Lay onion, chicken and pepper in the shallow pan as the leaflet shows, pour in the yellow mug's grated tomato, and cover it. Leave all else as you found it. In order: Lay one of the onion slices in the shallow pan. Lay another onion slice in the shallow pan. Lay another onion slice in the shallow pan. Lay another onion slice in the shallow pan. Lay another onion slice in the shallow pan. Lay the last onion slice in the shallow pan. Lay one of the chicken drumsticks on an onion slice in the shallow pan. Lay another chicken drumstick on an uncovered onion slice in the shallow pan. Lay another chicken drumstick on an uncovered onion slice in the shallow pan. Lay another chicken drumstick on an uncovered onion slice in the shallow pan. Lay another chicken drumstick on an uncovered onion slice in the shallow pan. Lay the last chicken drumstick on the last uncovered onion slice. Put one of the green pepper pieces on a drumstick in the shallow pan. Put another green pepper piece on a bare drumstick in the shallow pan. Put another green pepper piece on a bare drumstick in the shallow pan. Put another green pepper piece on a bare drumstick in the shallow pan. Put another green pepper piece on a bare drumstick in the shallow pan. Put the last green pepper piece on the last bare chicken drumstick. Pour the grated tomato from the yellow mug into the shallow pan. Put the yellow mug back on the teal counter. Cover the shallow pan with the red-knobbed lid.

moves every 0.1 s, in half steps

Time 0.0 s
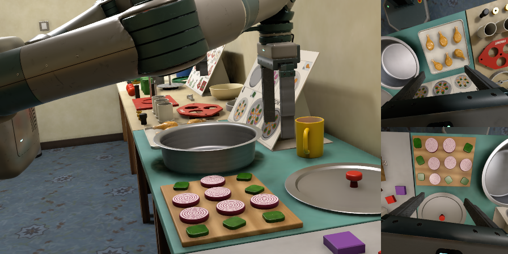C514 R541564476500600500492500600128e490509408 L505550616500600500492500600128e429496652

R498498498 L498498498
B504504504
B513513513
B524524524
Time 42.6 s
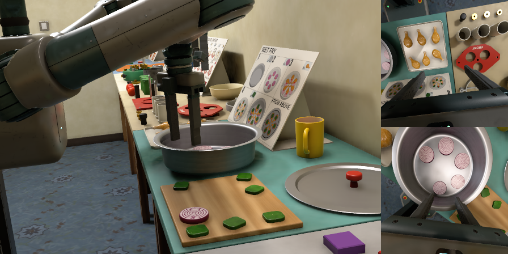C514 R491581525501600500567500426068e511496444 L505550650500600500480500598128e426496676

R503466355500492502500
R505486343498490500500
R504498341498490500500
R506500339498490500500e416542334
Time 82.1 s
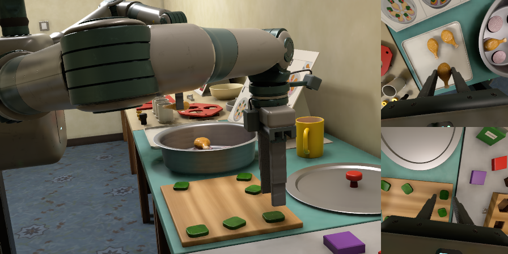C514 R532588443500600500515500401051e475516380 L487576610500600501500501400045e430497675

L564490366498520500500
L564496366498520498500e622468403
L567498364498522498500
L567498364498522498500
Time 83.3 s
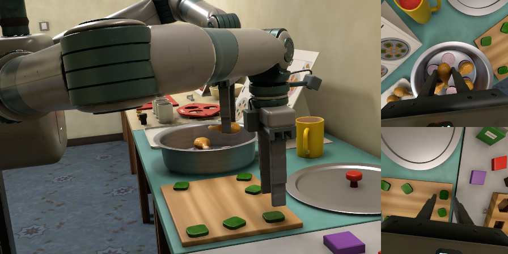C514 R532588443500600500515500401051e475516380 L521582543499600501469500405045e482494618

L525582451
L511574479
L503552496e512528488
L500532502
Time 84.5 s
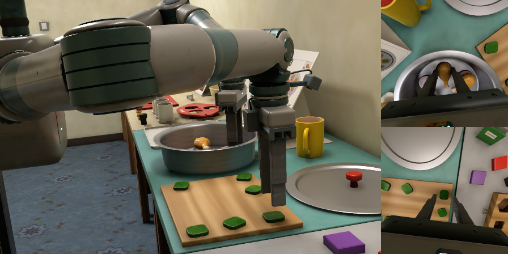C514 R532588443500600500515500401051e475516380 L524596539500600500469500405045e487502612

hold
hold
hold
L498498502500500500519
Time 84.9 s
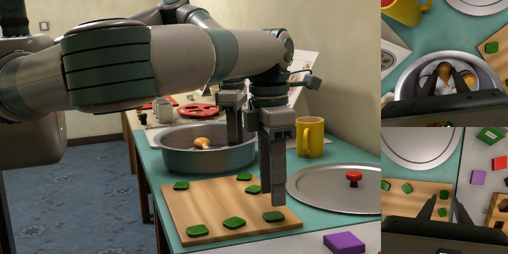C514 R532588443500600500515500401051e475516380 L524596539500600500469500405046e487502612

hold
hold
hold
L496488501
L496466501
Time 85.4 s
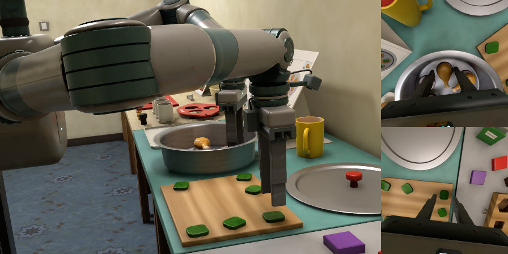C514 R532588443500600500515500401051e475516380 L524595539500600500469500405064e487502612

L496438516
L490412539
L485412575500498500500
L480428608500494500500
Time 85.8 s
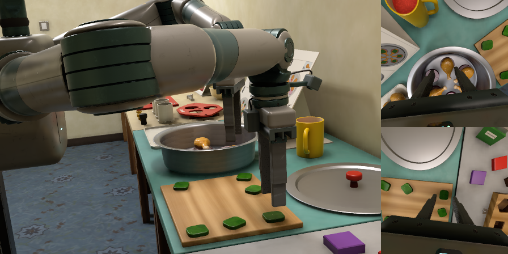C514 R532588443500600500515500401051e475516380 L523583544500600500469500405064e483496617

L474454634500492500500
L472474647500490500500e434488618
L471486653500488502500
L471494653502486502500
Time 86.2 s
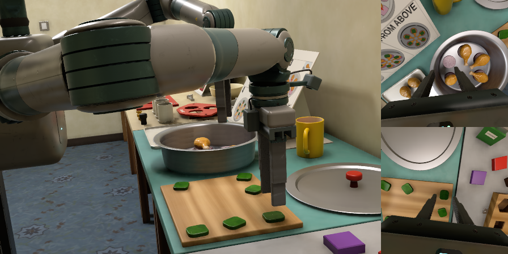C514 R532588443500600500515500401051e475516380 L519577568501600500474500403064e471492637

L469498653502486502500
L469498653502486500500e418514603
L469502653500488500500e415518596
L469506651500488500500e412520590
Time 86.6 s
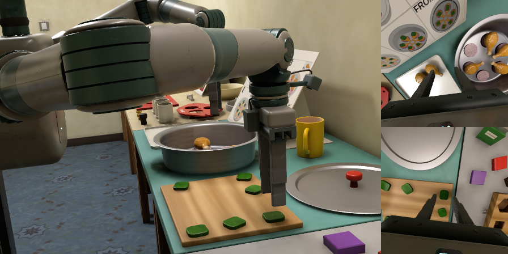C514 R532588443500600500515500401051e475516379 L514577593501600500482500402064e457495656

L472516645500490500500
L474526636502492500500
L478536610
L485540575
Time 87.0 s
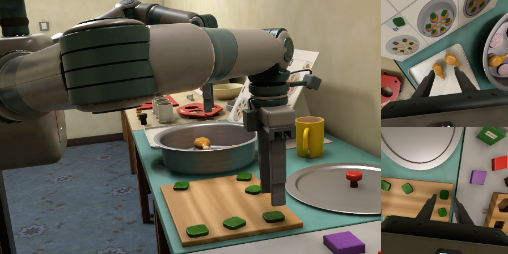C514 R532588443500600500515500401051e475516379 L509581616500600499487500401064e443500669

L492534541
L495524518
L497514508
hold
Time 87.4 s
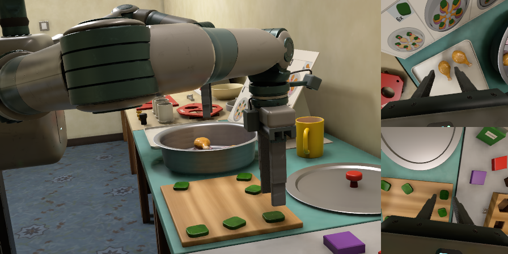C514 R532588443500600500515500401051e475516379 L508586622500600500487500401064e441504672

hold
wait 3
L498498498
hold
hold
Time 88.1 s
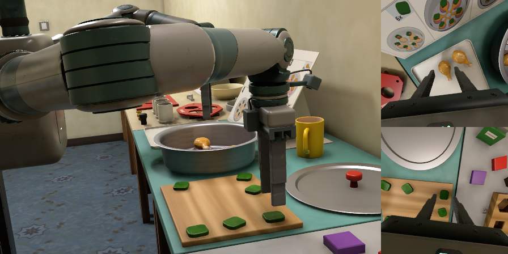C514 R532588443500600500515500401051e475516380 L508587622500600500487500401064e441504672

hold
hold
L496520499500502500500
L494542499500504500500
L494556501
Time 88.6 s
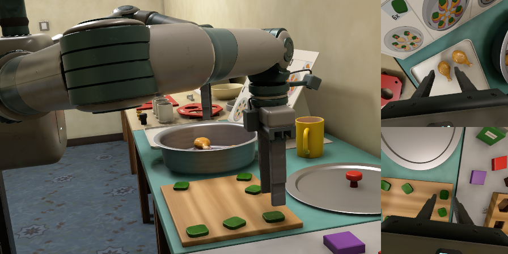C514 R532588443500600500515500401051e475516379 L508588621500600500487500401064e441505672

L496554501e510520499
L498540502
L498526500
L498512500
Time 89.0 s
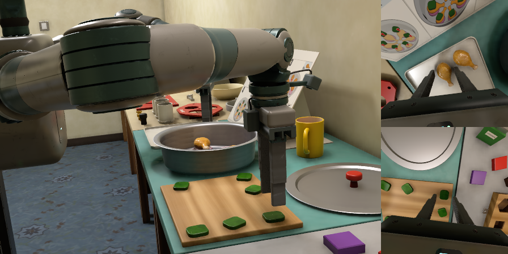C514 R532588443500600500515500401051e475516379 L508597622500600500485500401064e442508672

hold
hold
hold
L498498500500500500478
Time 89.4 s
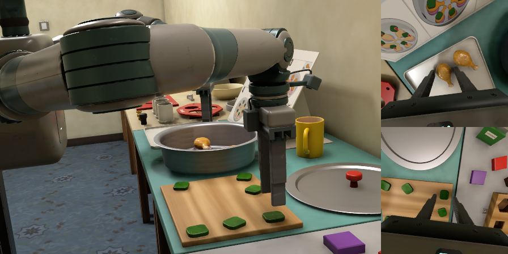C514 R532588443500600500515500401051e475516379 L508598622500600500485500401061e443508672

hold
hold
hold
L498496502
L498478502500500500497
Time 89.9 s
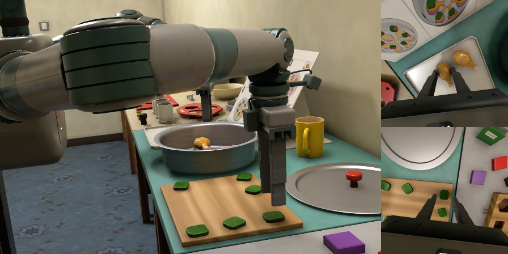C514 R532588443500600500515500401051e475516379 L508598622500600500485500401045e443508672

L498454500
L502420488
L502398472500496500500
L509398439500486500500e526442463
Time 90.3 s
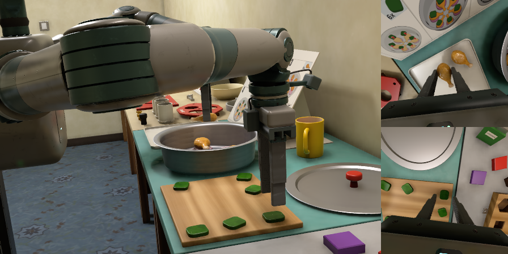C514 R532588443500600500515500401051e475516379 L508587620500600500486500401044e442504671

L514416405500476500500e549440445
L520444378500466500500e572446426
L523466362500460500500e584454413
L523484358500456500500e587462406
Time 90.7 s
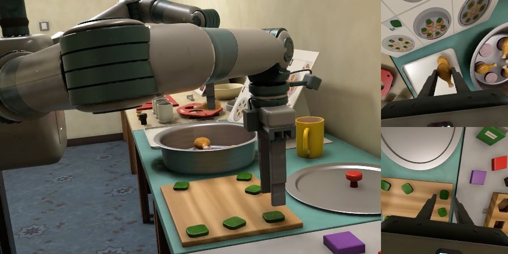C514 R532588443500600500515500401051e475516380 L512576602500600500503500400044e451494660

L524494356498454500500e586468400
L524500356498454500500
L523508358498454500500
L523526362498460500500
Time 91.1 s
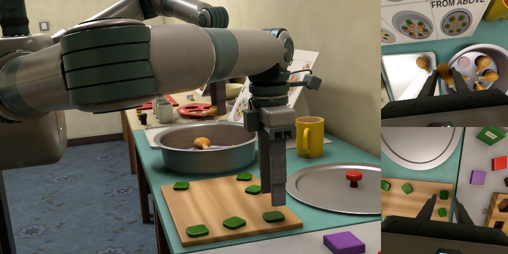C514 R532588443500600500515500401051e475516380 L516575580500600500527500404044e466489643

L519546371500470498500
L514572403498482498500
L509586441
L502582474498496500500e532542472
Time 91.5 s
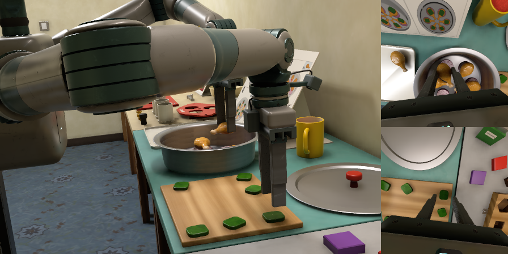C514 R532588443500600500515500401051e475516380 L520586559500600501543501410044e477493628

L499562492
L498538500
L498522502
hold
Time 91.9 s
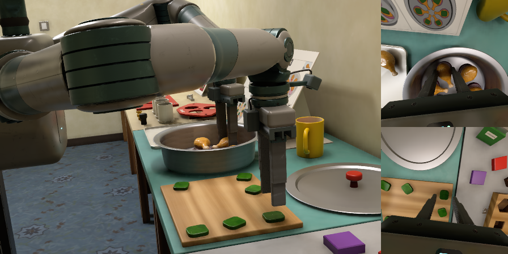C514 R532588443500600500515500401051e475516380 L520595558500600500544500410044e480497626

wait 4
L498500502
L497500504
hold
hold
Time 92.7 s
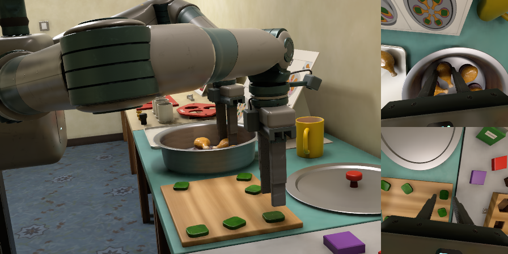C514 R532588443500600500515500401051e475516380 L520596558500600500544500410044e480497627

L498500502500500500520
hold
L498500502
hold
L498486502
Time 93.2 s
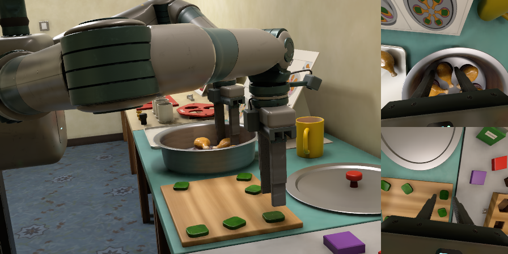C514 R532588443500600500515500401051e475516380 L520596558500600500544500410064e480497627

L498466502
L497436508500508498500
L495408521500522498500
L492406537500546500500
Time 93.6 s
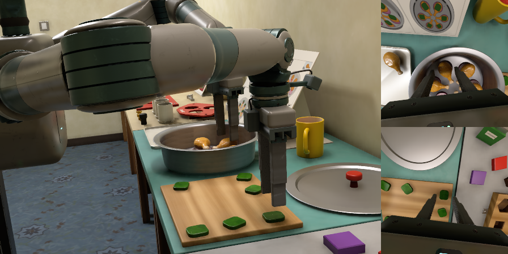C514 R532588443500600500515500401051e475516380 L520587559500600500540500408064e477493628

L492428551500572500500
L491458557500594502500
L492478555500604500500e478520549
L492490553500606500500e481524546
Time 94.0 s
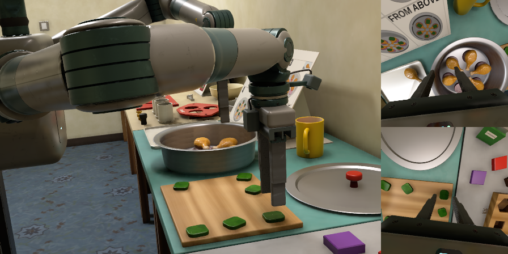C514 R532588443500600500515500401051e475516380 L518578568500600500492500400064e472493637

L492494551500608500500e481526544
L492498551502608500500
L492498551502608500500
L492500551500608500500
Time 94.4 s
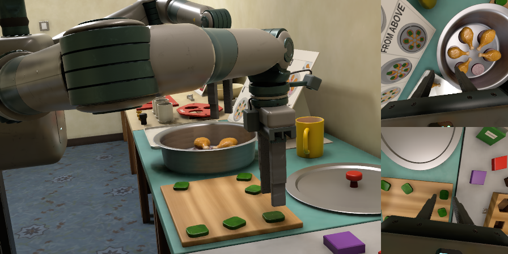C514 R532588443500600500515500401051e475516379 L517577576500600500435500424064e468497645

L492498551500608500500
L492500551500606500500e478524537
L492498551500606500500
L492500551502608500500
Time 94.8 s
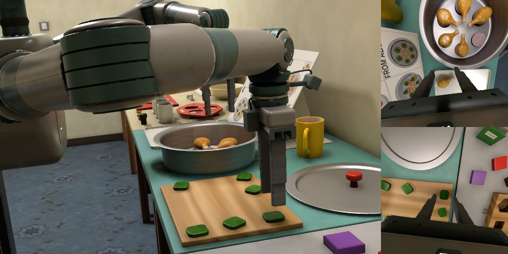C514 R532588443500600500515500401051e475516379 L517577585501600500403500477064e464501652

L492500551502608500500
L492502551500608500500
L492504555500608500500e475524533
L491514561500602500500
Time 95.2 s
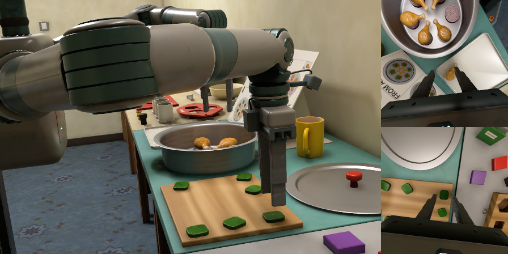C514 R532588443500600500515500401051e475516379 L516578593500600500408500540064e460506658

L490526569502592500500
L490536565502570500500
L493540549502542500500
L496536530
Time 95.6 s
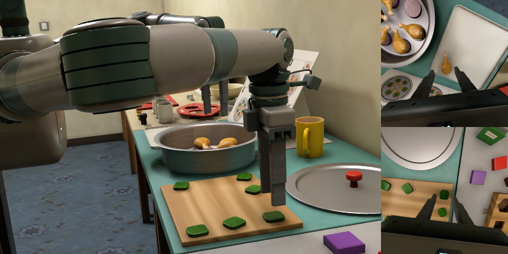C514 R532588443500600500515500401051e475516379 L514583604500600500435500576064e454511664

L496526514
L497514504
L498506502
hold
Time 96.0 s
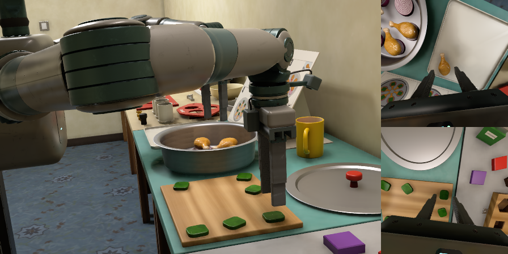C514 R532588443500600500515500401051e475516379 L514587606500600500436500577064e454513665

hold
hold
L500520502
L502542502498498500500
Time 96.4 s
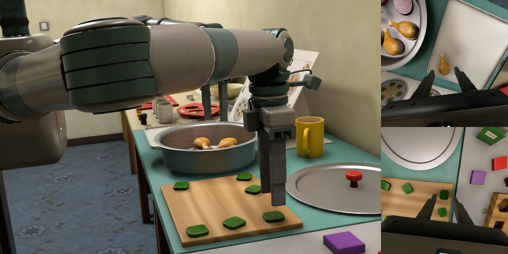C514 R532588443500600500515500401051e475516379 L514588606500600500436500577064e454514665

L500556502
L500554502e509524497
L498540502
L498526502
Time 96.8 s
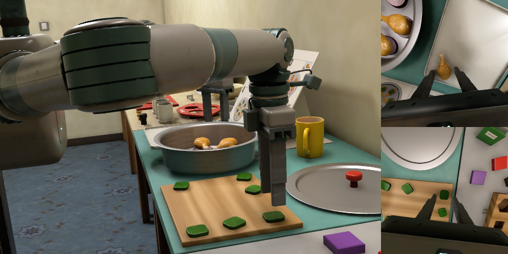C514 R532588443500600500515500401051e475516379 L515597606500600500436500576064e454518666

hold
hold
hold
L498498500
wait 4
L498498500
hold
hold
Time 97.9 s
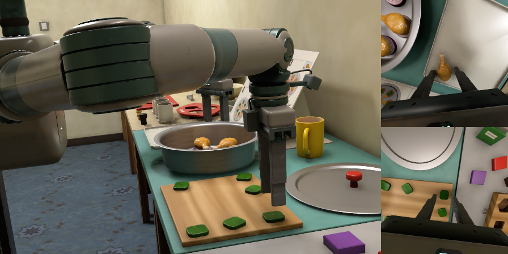C514 R532588443500600500515500401051e475516379 L514598606500600500435500576064e455519666

L498498500500500500478
hold
hold
hold
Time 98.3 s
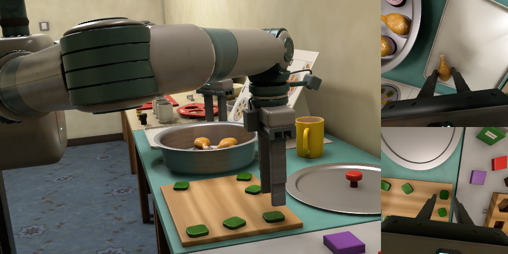C514 R532588443500600500515500401051e475516379 L514598606500600500436500576045e455519666

L498486500
L498462500500500500496
L495430493500494500500
L487398478500484500500
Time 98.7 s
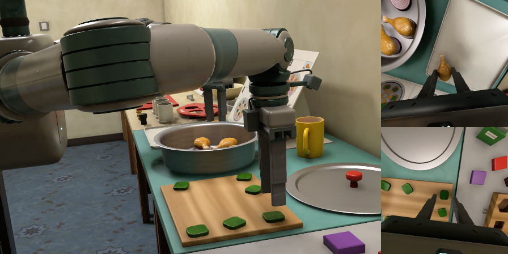C514 R532588443500600500515500401051e475516379 L514591605500600500434500575045e454516665

L474392456500462500500
L462408432500432500500e515434470
L454438418500408500500
L452464414500394500500
